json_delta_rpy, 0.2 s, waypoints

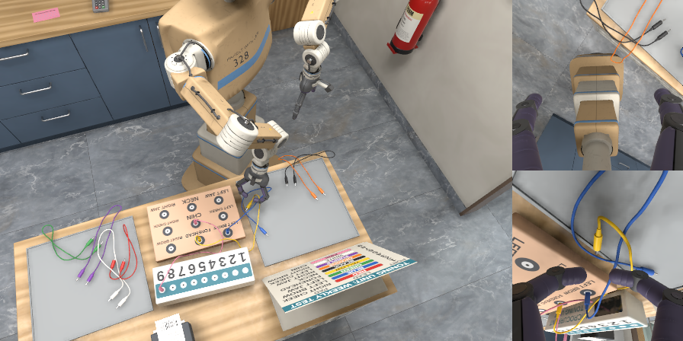R 338 -381 64, 3 -42 -91, 100 8 0, 23, tips 0 -20 130, 0 20 131. L 347 -18 266, 0 0 -100, 0 -100 0, 126, tips 0 75 146, 0 -74 147. Base. Camera 607 -865 1310, -22 42 -88, 86 52 3

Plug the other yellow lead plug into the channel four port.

{"right": {"position": {"x": 3.9, "y": -3.0, "z": -27.1}, "rotation": {"roll": 0.1, "pitch": 0.0, "yaw": -2.0}, "thumb": {"thumb_x": 0.0, "thumb_y": 0.0, "thumb_z": 0.1}, "index": {"index_x": 0.0, "index_y": 0.1, "index_z": -0.1}}, "left": {"position": {"x": 0.1, "y": -0.3, "z": -0.1}, "rotation": {"roll": 0.1, "pitch": 0.0, "yaw": 0.0}}, "base": {"forward": 0.1, "left": 0.1, "turn_left": 0.0}}
